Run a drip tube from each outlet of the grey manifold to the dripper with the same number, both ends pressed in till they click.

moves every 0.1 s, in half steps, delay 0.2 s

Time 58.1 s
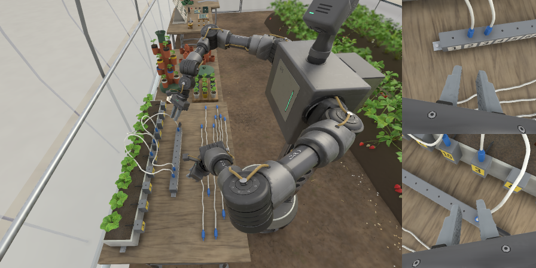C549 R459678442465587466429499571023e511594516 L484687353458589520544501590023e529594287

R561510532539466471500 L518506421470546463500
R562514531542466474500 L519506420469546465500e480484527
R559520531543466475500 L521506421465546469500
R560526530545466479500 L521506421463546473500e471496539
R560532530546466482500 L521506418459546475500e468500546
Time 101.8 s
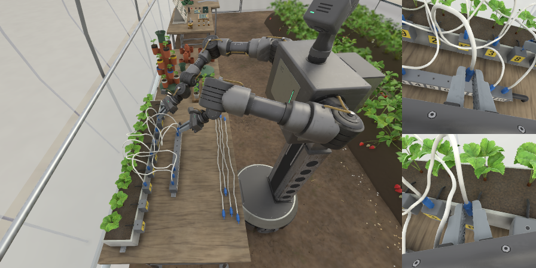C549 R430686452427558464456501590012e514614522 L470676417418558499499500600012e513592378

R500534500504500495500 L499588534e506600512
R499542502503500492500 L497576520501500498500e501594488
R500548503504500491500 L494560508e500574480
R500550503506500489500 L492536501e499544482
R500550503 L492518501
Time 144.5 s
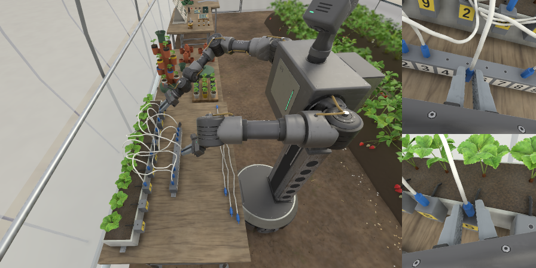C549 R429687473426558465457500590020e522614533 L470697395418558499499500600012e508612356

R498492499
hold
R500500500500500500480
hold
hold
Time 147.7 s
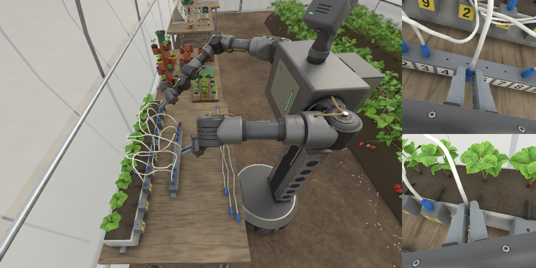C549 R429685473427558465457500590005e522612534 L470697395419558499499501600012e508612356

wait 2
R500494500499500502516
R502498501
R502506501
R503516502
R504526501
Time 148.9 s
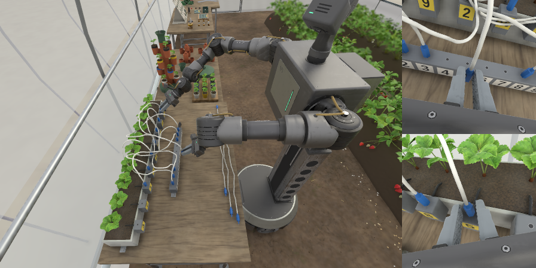C549 R430689473427558465457500590021e522615533 L470697395419558499499500600012e508612356

R500502500500500500478
hold
hold
hold
hold
hold
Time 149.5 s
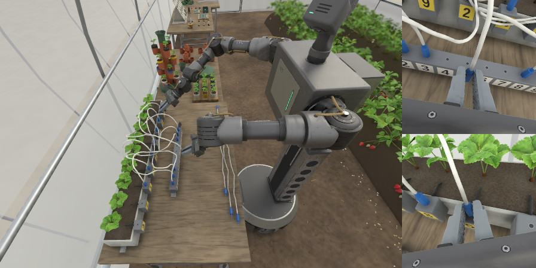C549 R430689473427558465457500590012e522615533 L470697395418558499499500600012e508612356

R500498500
R500494500500500503500
R500490500
R498486499498500503500
R498482499
R498480499498500506500
R498478499
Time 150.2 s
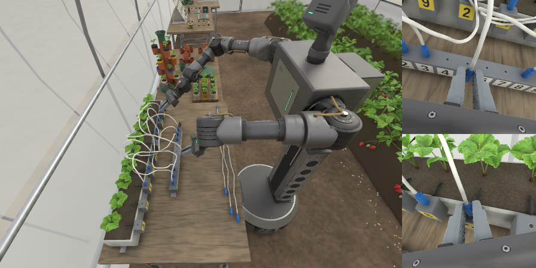C549 R430689473427558464456500590012e522615534 L470697395419558499499501600012e508612356

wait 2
R498472499
R498468496497500508500
R498462496496500509500
R498456496
R498452496
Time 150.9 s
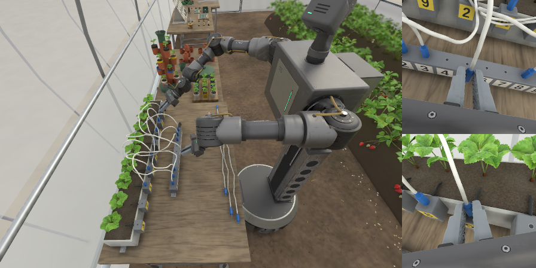C549 R430689473427558464456500590012e522615534 L470698395419558499499501600012e508612356

R498452496496502512500e504484508
hold
hold
hold
hold
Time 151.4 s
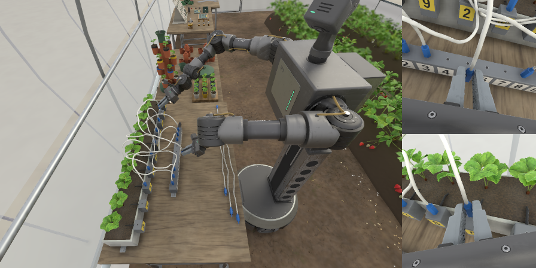C549 R430681473424553464457499590012e523612535 L471697395418558499499500600012e508612356

R503500500
hold
R503502500499500502500
R502510504496500505500
R504516505498500506500
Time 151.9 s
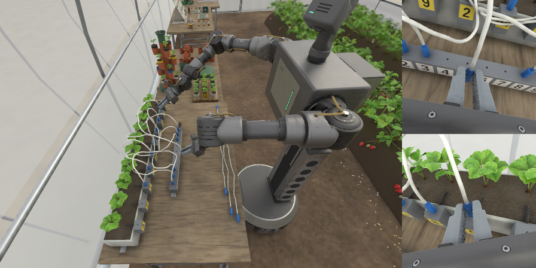C549 R429682473424553463457500590012e523613535 L471697395418558499499500600012e508612356

R502516504
R503520500500500500500
R501526498500500497500
R502532501501500496500
R503542502505500494500
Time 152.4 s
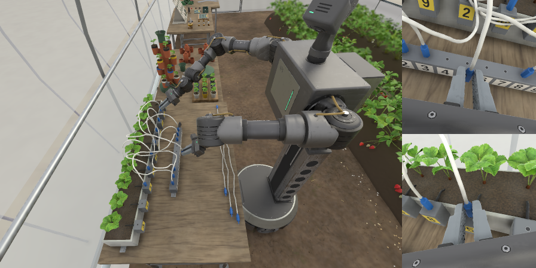C549 R430686474422551463457500590012e524617535 L470697395418558499499500600012e508612356

R504552505506500492500
R504560505506498489500
R504562505505498486500
hold
hold
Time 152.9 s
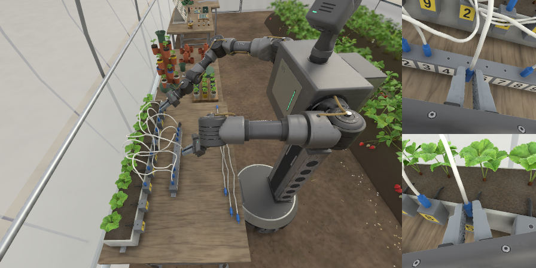C549 R430689474422550462456500590012e523620534 L471697395418557499499500600012e508612356

hold
hold
hold
R502530504503500492500
R500514503502500497500
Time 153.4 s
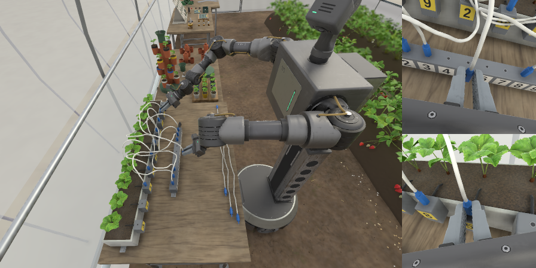C549 R430690474423551463456500590011e523620534 L471697395418558499499500600012e508612356

R500504500501500498500
R500498500500500500500
R500496500
hold
hold
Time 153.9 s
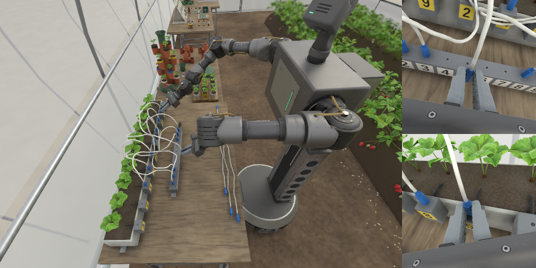C549 R430690474423551463456500590011e524619535 L470697395419558499499500600012e508612356

R500496500500500500512 L481502499
L461504499502500501500e497500468
L452502497e498506456
L458504496e499508462
L471506499e499502482
L484508501e498500493
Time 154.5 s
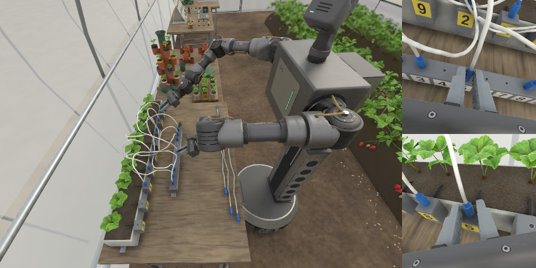C549 R430689473423551463456500590023e524619535 L462698395418558499498500600012e508612350

L496510502e498504499
L500514500e498508499
L501520498501502498500e505514496
L501526498501502496500e503516492
L501528498500500493500e503520490
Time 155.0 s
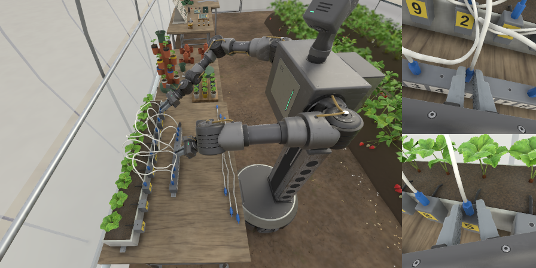C549 R430689474423551463456500590023e524619535 L460701395418558499499500600012e508614349

L501534498e502522491
L502538497500500490500e505520496
R496506499500500500500 L502542497e502516497
L502540497500500487500
L502534497
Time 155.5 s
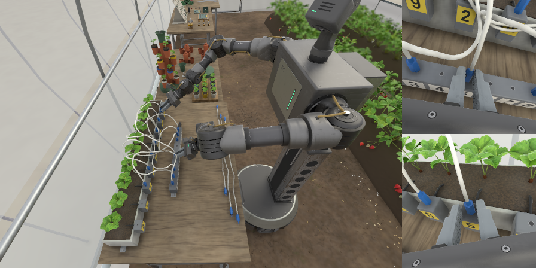C549 R431689474422551463456500590023e524619534 L460704395419558500499499600012e508617347

R493502500
hold
L502530497
L501520498500502493500
L503508500500502497500
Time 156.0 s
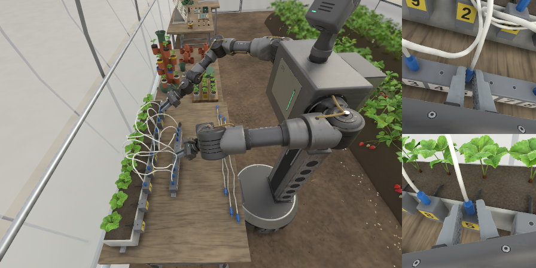C549 R430689474422551463456500590023e524619534 L460704395419558499499499600012e508617347

L502502501500500500500
L502496501499500502500
hold
hold
hold
hold
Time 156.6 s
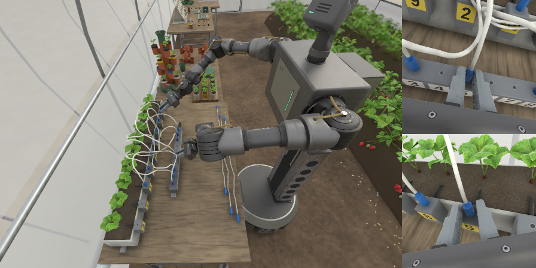C549 R430689474422551463456500590023e524619534 L460704395419558499499500600012e508618347

L500500500500500500500
hold
hold
hold
hold
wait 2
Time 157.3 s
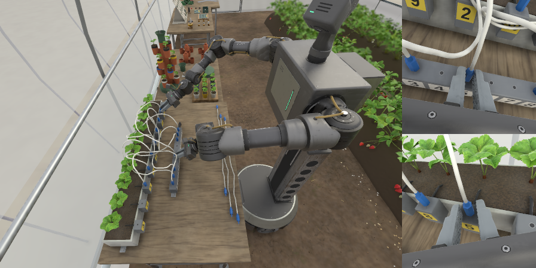C549 R430689474422551463456500590023e524619534 L460704395419558499499500600012e508617347

hold
L500500500500500500511
hold
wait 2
R504498501 L506498499
R518490509 L521484498
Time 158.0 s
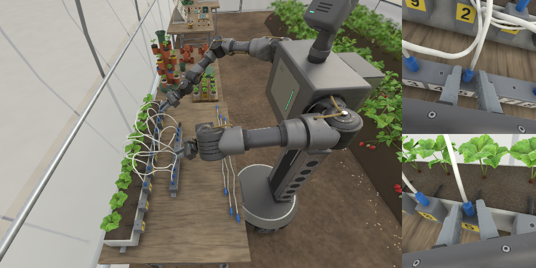C549 R430689474422551463456500590023e524619534 L460704395419558499499500600023e508617347

R537476517501498498500 L541468498500502500500
R567462527504492491500 L563450492500512490500
R588454535511486481500 L577440483498524479500
R600456539519476471500 L577440467495534466500
R601466538525468463500 L570454459492540457500
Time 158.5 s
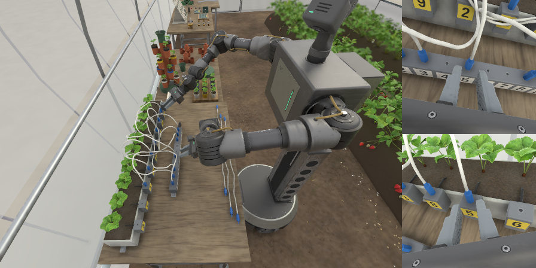C549 R442683479428557461452500588023e531611545 L472695393423564506507500600023e508613338

R597478544528466459500e525416521 L564470453489546454500
R592490548531466458500e512426507 L563484452486548455500
R588498550534466461500 L561494451483548455500
R587506547537466463500 L560498452481546459500
R585512543541466465500e483468483 L560502452477546461500
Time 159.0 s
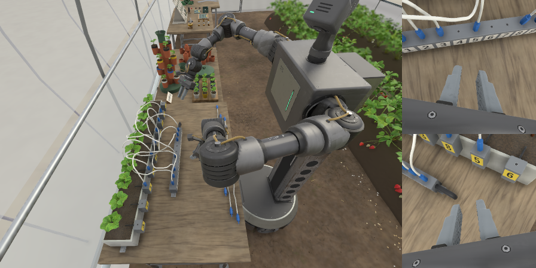C549 R467678490462585463429499571023e538593551 L488688381458588520545501590023e514596313

R584514537541466468500 L557506450473546463500
R587520530544466470500 L557508450469546462500
R587522527545466473500e463488463 L556508452466546465500
R588522525545466476500 L556506452464546471500
R589526524545466479500 L557506450462546474500
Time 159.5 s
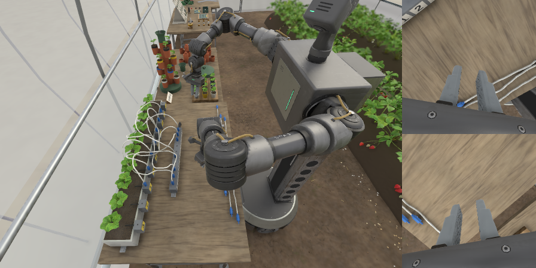C549 R489682499494599491411499546023e532586544 L503689368495600506577500564023e514589312

R592526523549464481500e444484434 L560506450458546476500
R595528523551466485500e438492422 L561510448457544478500
R594532525551466488500e432514410 L559516447456544482500e479506596
R591546522549466491500e424534384 L558530448455546487500e478524608
R575564520546468494500e419560361 L548548458457544491500e483542631
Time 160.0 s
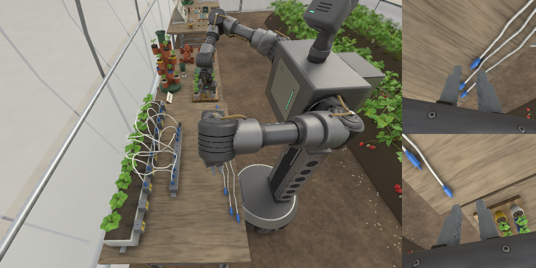C549 R512689505505594533402499517023e519586528 L518691355509595469596500529023e510587330

R552574514540474497500e431584357 L535562469462538494500e491564630
R528564506524484498500e461574401 L517558483474524498500e497562595
R509544502 L506544495488512499500e500548544
R502520501 L503522500
R503506500
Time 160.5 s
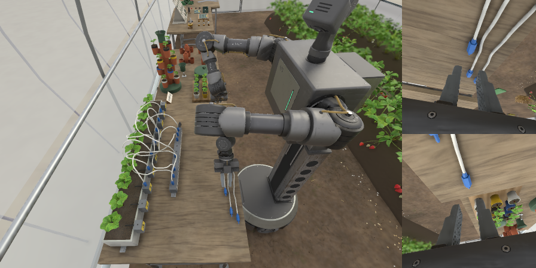C549 R524704509499582557400500498023e505602502 L526704348501582443600500502023e507600355

hold
L500498500500500500500
hold
L500500500
hold
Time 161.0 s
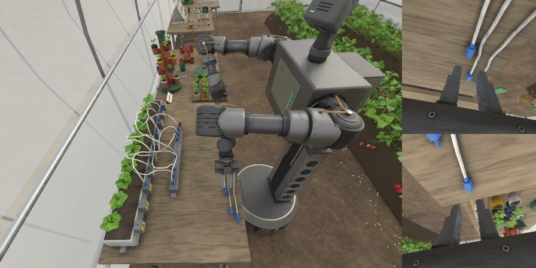C549 R524705508499582557400500498023e505603502 L526705348501582443600500501023e507601356

R500498500
hold
hold
R500504500 L500502500
R497518500 L494516501
R497534500 L492534501
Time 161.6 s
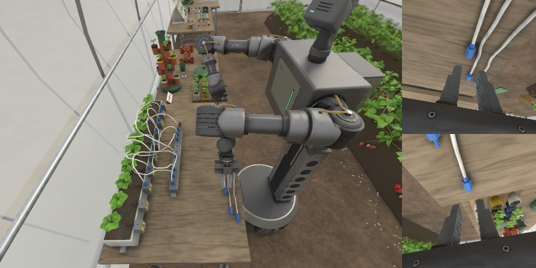C549 R524705508499582557400500499023e505602502 L526705348501582443600500502023e507601356

R496544499 L492542501497500500500
R497544500500502500500 L494542501
R499534502 L497526500
R500524500 L500512500
R501514498 L493502500
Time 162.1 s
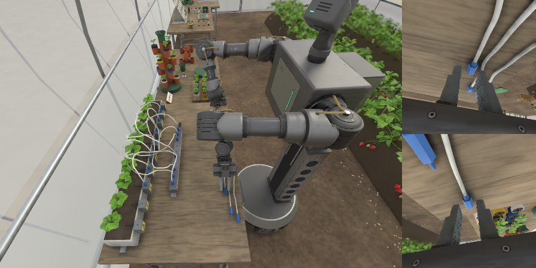C549 R523715509500582557400500500023e506611501 L525714349501581442600500502023e508609357

L486500499
L487500500
L494502501
L500508500
L500512500
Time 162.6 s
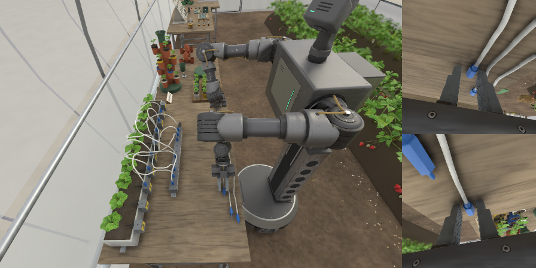C549 R523716509500582558400500500022e506612501 L522715349501581442600500502023e508609357

L500510500
R501502498500500500500
hold
R500502500500500500477 L500500500500500500477
hold
